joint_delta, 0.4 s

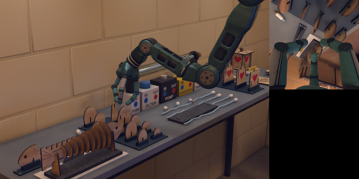R joints 11 17 100 3 -73 -154, 556 -34 163, 17 30 -94, -88 48 0, 35, tips 0 -26 153, 22 13 153, -22 13 153. Torso joints 833. Base. Camera 125 1584 711, 22 -93 -29, -97 -23 0

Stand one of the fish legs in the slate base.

R499493465499540499492t500505500i495497500m505497500 B500500500
